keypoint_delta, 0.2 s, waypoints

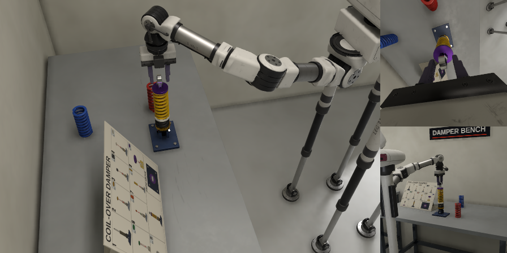R -104 858 1021, 0 100 0, 99 0 16, 42. Base. Camera 1937, 0 73 68, 100 0 0

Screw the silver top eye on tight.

R499499500502500492498500510 B500500500
